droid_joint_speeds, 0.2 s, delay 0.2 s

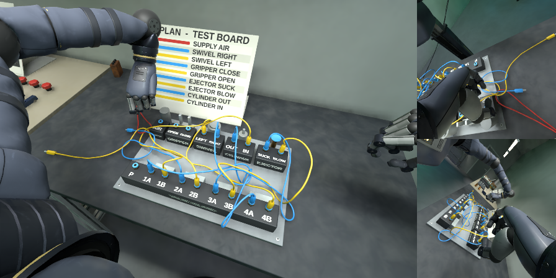R joints 120 61 -122 105 -17 55 92, 454 -152 216, 5 42 -90, -18 89 41, 13, tips 17 27 106, 17 67 108, 6 43 74, -10 40 66, -22 39 60. L joints 116 56 -127 81 -62 104 40, 466 430 120, 11 17 -98, 94 32 16, 13, tips 17 -27 107, 17 -67 108, 6 -44 75, -10 -40 66, -21 -39 60. Torso joints 676. Base. Head 26 49. Camera 121 34 522, 59 29 -75, 44 -90 0

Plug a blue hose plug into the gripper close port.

[0.01, 0.00, 0.00, 0.01, 0.00, 0.00, 0.01, 0.86, 0.000, 0.000, 0.000, 0.000, 0.000, 0.000, 0.000, 0.000, 0.000, 0.000, 0.000, 0.000, 0.000, 0.000, 0.000, -0.36, -0.20, -0.09, -0.27, -0.14, -0.03, -0.15, 0.86, 0.000, 0.000, 0.000, 0.000, 0.000, 0.000, 0.000, 0.000, 0.000, 0.000, 0.000, 0.000, 0.000, 0.000, 0.000, 0.000, 0.000, 0.000, 0.00, 0.00, 0.00]
